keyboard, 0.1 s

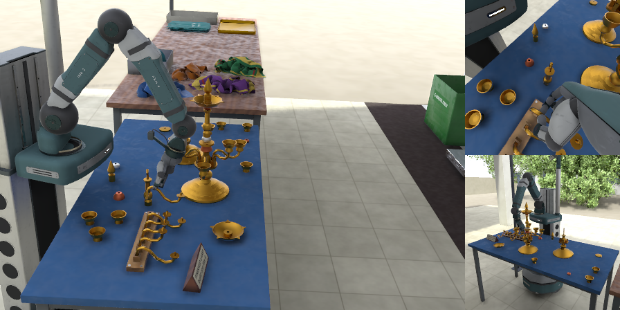R -215 815 1449, -33 74 -59, -9 60 80, 0, tips 17 37 105, 19 54 108, 7 45 63. Base. Camera 931, 2 42 91, 100 -4 0

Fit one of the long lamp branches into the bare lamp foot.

> a7 r20 w8 k2 e4 l1
